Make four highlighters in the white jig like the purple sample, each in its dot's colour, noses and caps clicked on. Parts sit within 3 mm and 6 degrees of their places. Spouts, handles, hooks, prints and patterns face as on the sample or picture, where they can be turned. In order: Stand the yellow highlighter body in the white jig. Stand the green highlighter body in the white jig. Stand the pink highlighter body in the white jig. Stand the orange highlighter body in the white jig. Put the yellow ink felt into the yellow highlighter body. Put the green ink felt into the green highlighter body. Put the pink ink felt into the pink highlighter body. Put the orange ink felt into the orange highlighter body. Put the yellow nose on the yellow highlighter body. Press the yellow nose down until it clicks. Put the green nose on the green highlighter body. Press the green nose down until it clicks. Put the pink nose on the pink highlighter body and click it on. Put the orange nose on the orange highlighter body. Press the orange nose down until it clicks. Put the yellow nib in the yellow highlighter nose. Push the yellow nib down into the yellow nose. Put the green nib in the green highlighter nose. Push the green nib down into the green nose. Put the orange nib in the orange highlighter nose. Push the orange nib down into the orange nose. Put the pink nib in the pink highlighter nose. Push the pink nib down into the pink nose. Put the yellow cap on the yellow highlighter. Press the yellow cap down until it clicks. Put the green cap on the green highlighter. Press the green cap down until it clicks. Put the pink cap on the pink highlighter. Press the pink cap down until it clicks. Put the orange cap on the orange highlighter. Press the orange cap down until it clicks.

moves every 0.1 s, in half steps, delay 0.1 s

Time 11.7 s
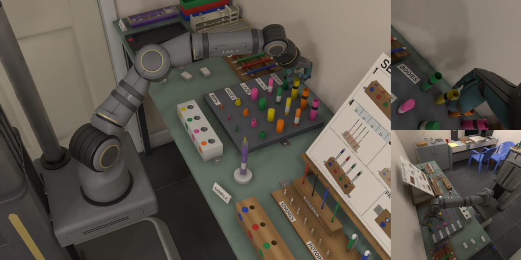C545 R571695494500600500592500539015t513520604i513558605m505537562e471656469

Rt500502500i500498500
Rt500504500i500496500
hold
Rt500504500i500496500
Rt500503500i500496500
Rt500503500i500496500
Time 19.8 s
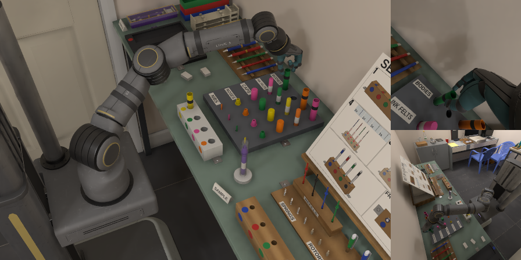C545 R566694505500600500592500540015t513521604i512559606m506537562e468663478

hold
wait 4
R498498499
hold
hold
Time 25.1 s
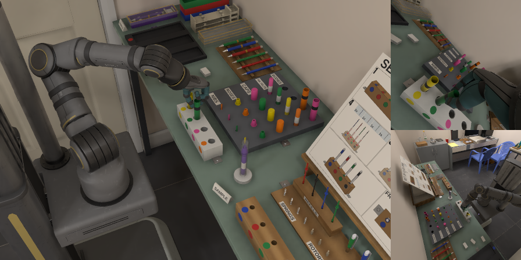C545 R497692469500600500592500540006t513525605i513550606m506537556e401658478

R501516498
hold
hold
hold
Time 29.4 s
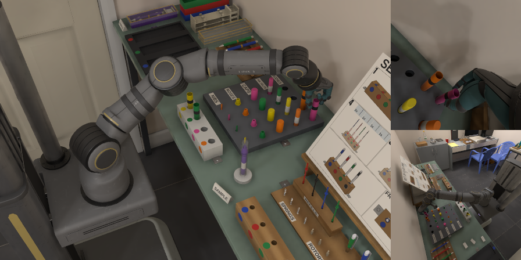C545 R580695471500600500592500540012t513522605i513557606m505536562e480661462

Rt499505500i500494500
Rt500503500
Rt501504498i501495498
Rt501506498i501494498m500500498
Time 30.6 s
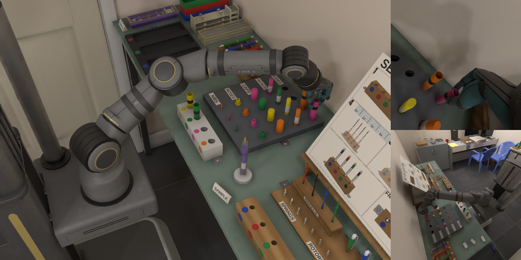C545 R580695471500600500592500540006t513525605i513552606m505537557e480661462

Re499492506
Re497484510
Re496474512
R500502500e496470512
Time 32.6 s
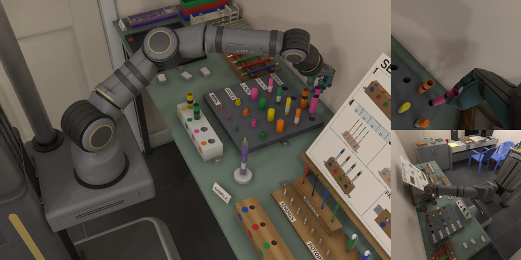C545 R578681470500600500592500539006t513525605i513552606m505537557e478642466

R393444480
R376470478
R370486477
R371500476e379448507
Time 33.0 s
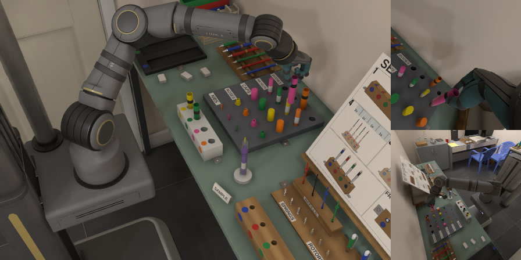C545 R559671467501600500592499539006t513525605i513552606m505537557e462629470

R371508476t501507498i501493498e381460504
R371514476t501508498i501492497e383476504
R370518477m500500499e384492507
R372522477e387510514
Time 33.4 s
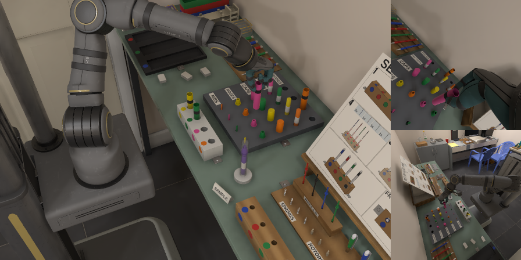C545 R535672463501600500592499539006t513526605i513551606m505537557e440621471

R374526478i501493498e389526519
R374530478e391540520
R380534479e397548516
R409536484e422544511
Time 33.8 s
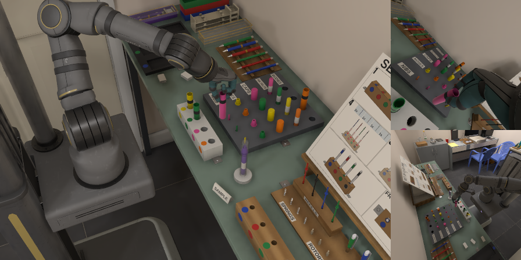C545 R512677459501600500592499539006t513526605i513551606m505537556e419624474

R445534489
R476522494
Rt500506499i501494499
Rm500500501
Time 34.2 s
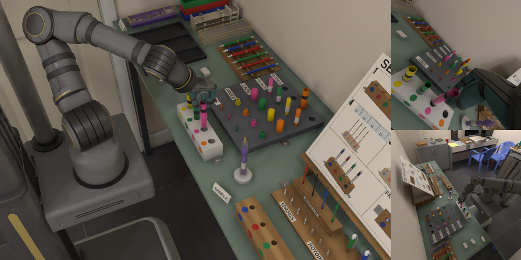C545 R502683457500600500592500539006t513526605i513551606m505537556e407630475

R503500499
Ri501493498
hold
hold
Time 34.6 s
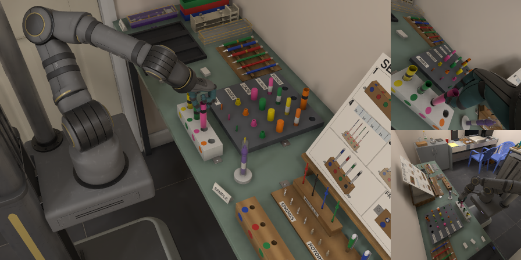C545 R502683457500600500592500539006t513526605i513552606m505537557e407630475

R503500499
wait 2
R504506497502500501500
R504514497
R504520497
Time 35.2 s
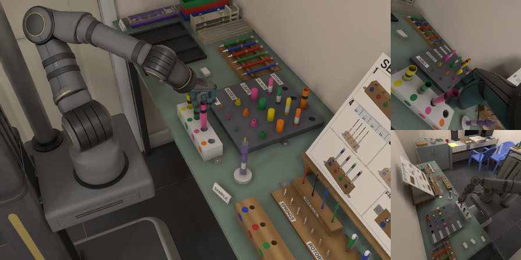C545 R502683457500600500592500539006t513525605i513551606m505537557e408630475

R503522499
R503520499
R503514499
hold
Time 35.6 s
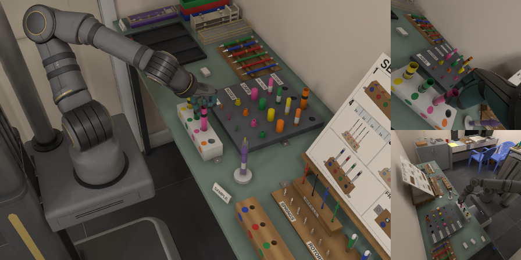C545 R502687457500600501592500539006t513525605i513551606m505537557e409629474

hold
R503500499
hold
hold
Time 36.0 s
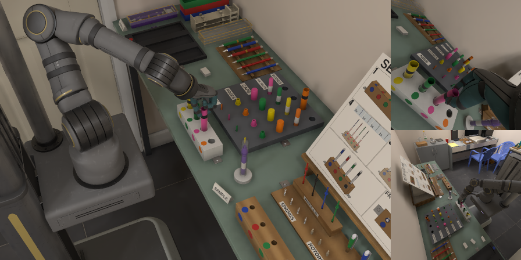C545 R502688457500600500592500539006t513525605i513551606m505537557e409628474

R503498499e502506505
Re502516505
Re499526506
Re496536503
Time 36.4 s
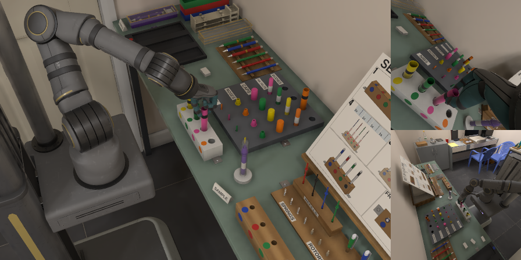C545 R503688457500600500592500539006t513525605i513551606m505537557e409629475

Re496542503
Re498546504
Re498544504
Re501540503
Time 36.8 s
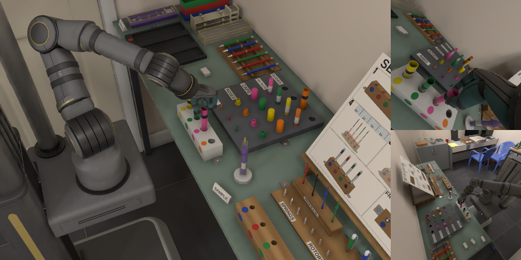C545 R502688457500600500592500539006t513525605i513551606m505537557e408636475

Re502532501
R501500498
hold
hold
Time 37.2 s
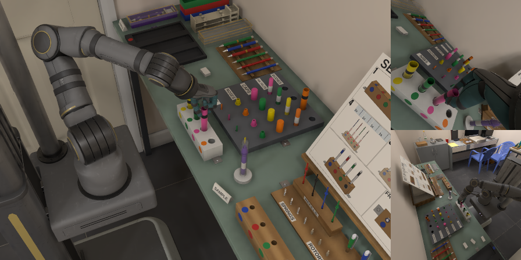C545 R502687457500600501592500539006t513525605i513551606m505537557e408642476

R503506499
R501522498499498502500
R499540497e499502497
R499542497e498504499
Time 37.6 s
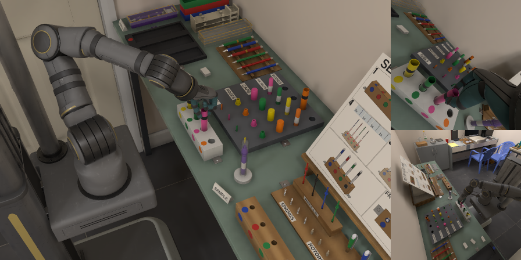C545 R502690457499600500592501540006t513525605i513551606m505537557e409642475

R500530500
R502516501498500499500
R503506499
hold
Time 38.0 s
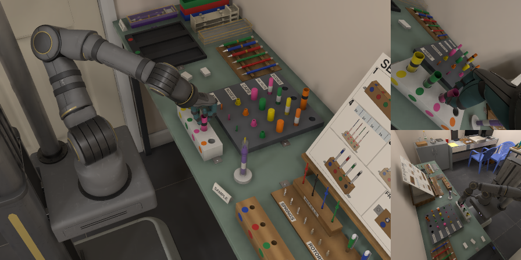C545 R502695457500600500592501540006t513525605i513551606m505537557e408643475

hold
R503500499t500503499i500497499
Rt499500500i500501500
R503498499t500499500
R501492498t500498500i500502500
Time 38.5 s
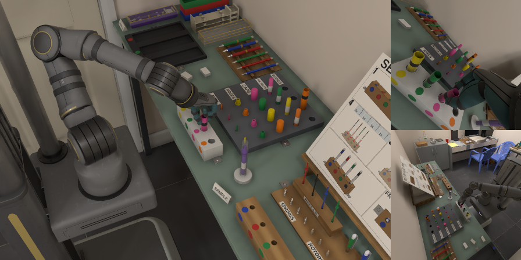C545 R502695457500600499592501540007t513525605i513552606m505537557e408643475

R503464499i500502500
R510434503t500497500i499503500e508498502
R536424512t500495500i500507500m500500502e531484500
R569434523t500496499i500505499e556468495
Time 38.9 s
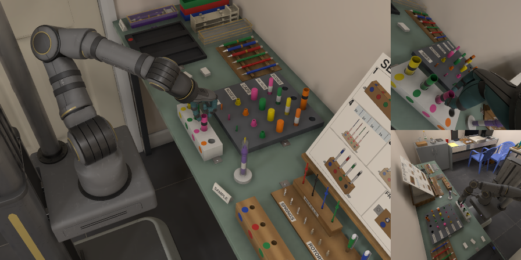C545 R503689457500600499592501540010t513523605i513554606m505537557e409643475

R596452532t500498499e576460488
R608466536m500500502e585462483
R610476539t500501500e590468483
R612482540m500500502e593478485
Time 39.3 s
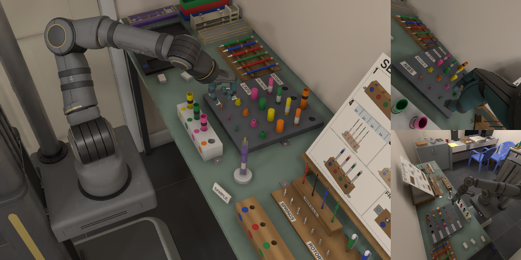C545 R517679462499600499592502540016t513519604i513559605m505537559e421637474

R613486538m500500502e596488489
R613490538e600502493
R615496539m500500502e603516497
R615502539e606530501
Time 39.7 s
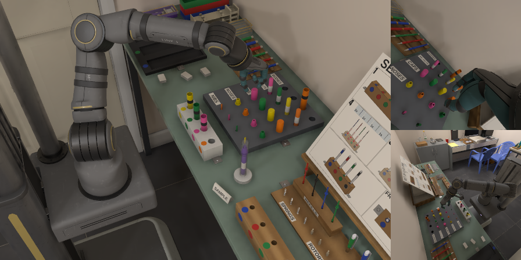C545 R537676469499600499592502540015t513520605i513559605m505537561e439634472

R615508539e606542499
R612514540e608552495
R610524539
R605538536
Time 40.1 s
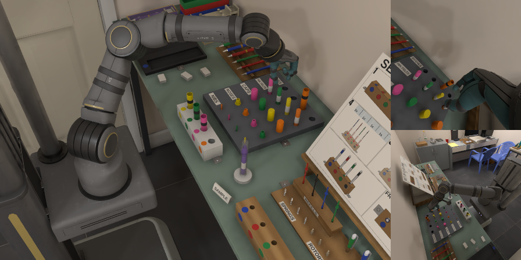C545 R558677477499600499592502540015t513520605i513559605m505536562e459641471

R585564528
R558586519
R531586509
R512568502
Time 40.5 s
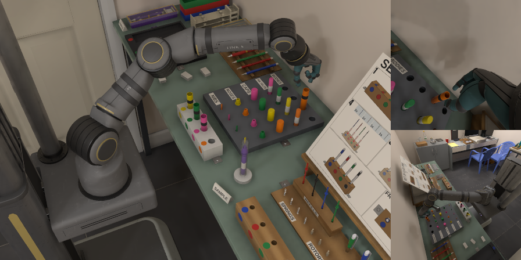C545 R574686482499600499592501540015t513520605i513559605m505537562e474652469

R503540499
hold
hold
hold
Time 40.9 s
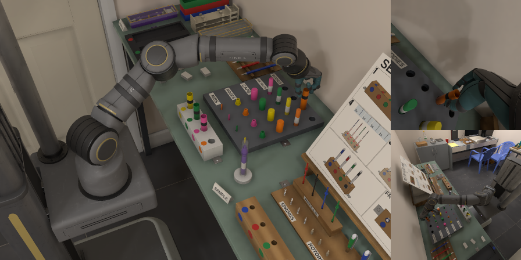C545 R575696483499600499592501540015t513520605i513559605m505537562e475655470

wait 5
Rt500505500i500496500
hold
Rt500505500
Rt500505500i500496500
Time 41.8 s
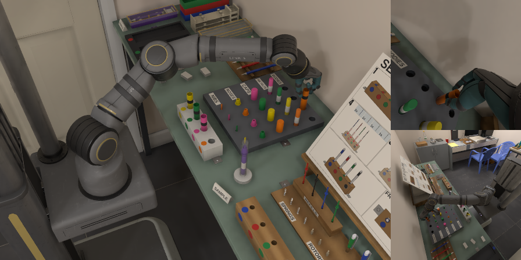C545 R575696483499600499592501540010t513524605i513556605m505537562e475654470

Rt500505500i500496500
Rt500505500i500496500
Rt500502499i500499499
Rt500504499i500497499m500500498
R500476500m500500497
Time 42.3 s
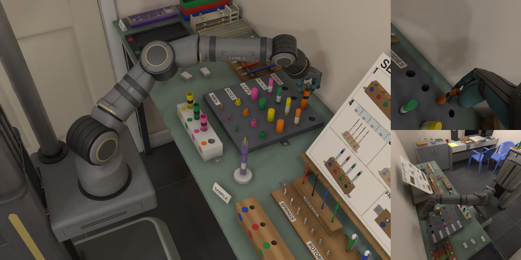C545 R575696483499600499592501540005t513527605i513554605m505537562e475654470

R499436502t500505499i501495499
R489404494m500500497
R468394483i501495499
R442406468m500500498
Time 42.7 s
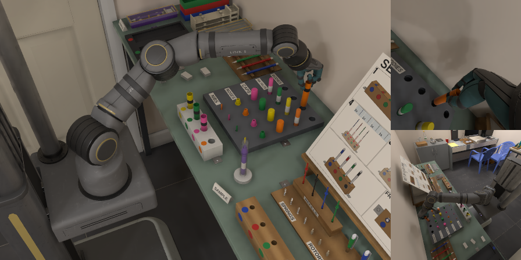C545 R575687483499600499592501540005t513528605i513554605m505537559e475652468

R417430455
R400458446t500505498i500495499m500500499
R389478440t500506498i500494499m500500499
R386494438t501506498e387444500
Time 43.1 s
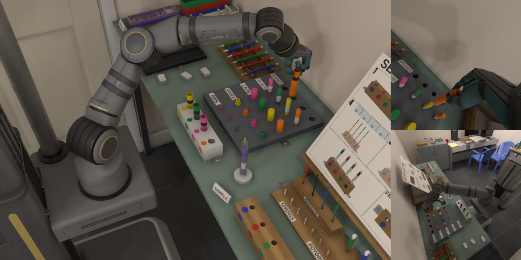C545 R562673476500600500592500540005t513528605i513554605m506537558e462641469

R386504437m500500499e390456495
R386512437m500500499e395468493
R388516437e401480496
R388520437e406494503
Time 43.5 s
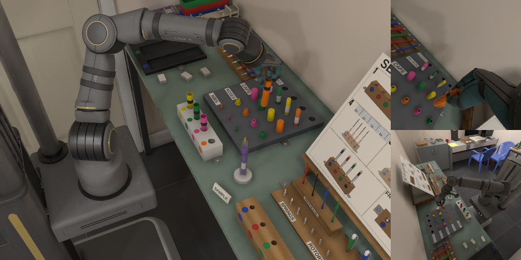C545 R541672465501600500592500540004t513528604i513554606m506537556e442632468

R390524438e413508511
R389528440e419520517
R391534441e426528520
R407536449e441526519
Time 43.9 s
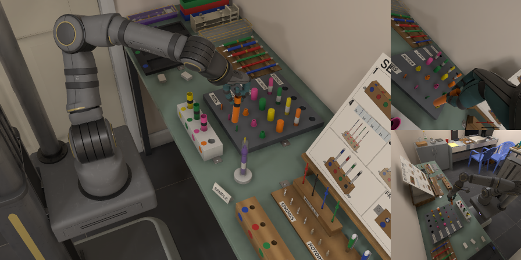C545 R520676454500600500592500540004t513528604i513554606m506537556e425632470

R435536464e461520514
R465528480e480512508
hold
hold
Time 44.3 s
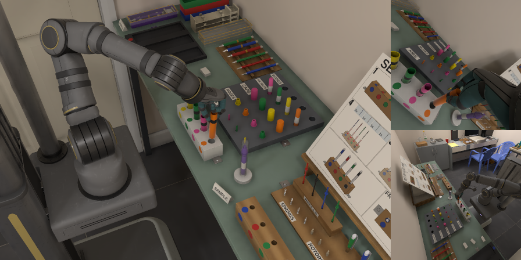C545 R507683447500600500592500540004t513528604i513554606m506537556e417636472

hold
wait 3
R503502499
hold
hold
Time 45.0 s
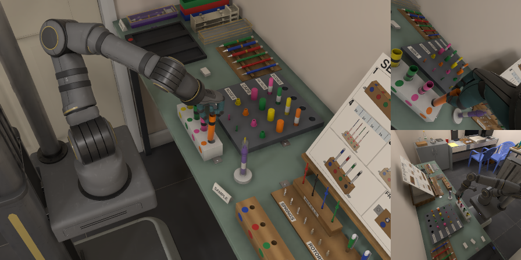C545 R506683446500600499592501540004t513528604i513554606m506537556e416637473

hold
R504506500t499505499
R504514500502500501500
R504522500
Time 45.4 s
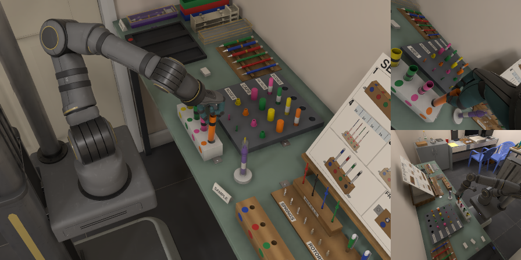C545 R507684446500600499592501540005t513528604i513553606m506537556e417636473

R503526499
R498538499
R493550496e497502501
R493548496t502506498i501494498
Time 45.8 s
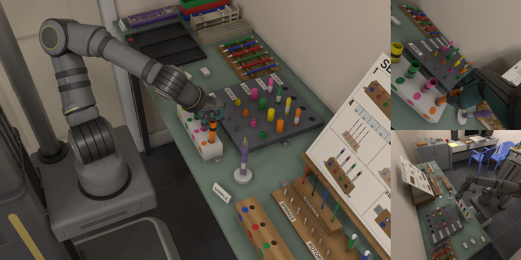C545 R507690447499600500592501540005t512528605i513553606m506537556e417635471

R497534496
R501516498
hold
hold
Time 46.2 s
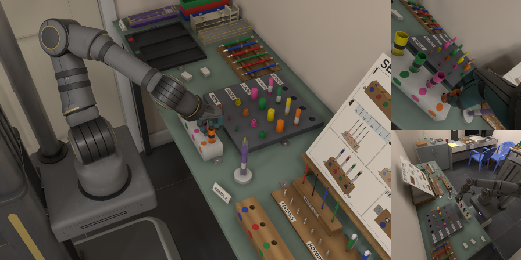C545 R506695446500600500592500540004t513528604i513553605m506537556e417635471

Rt500504499i501496499
R502500501t500501500i500499500
R502498501t500499500i500501500
R503492499t500499500i500501500
R504466500t500498500i500502500
R513438505t500498500i500502500e503504506
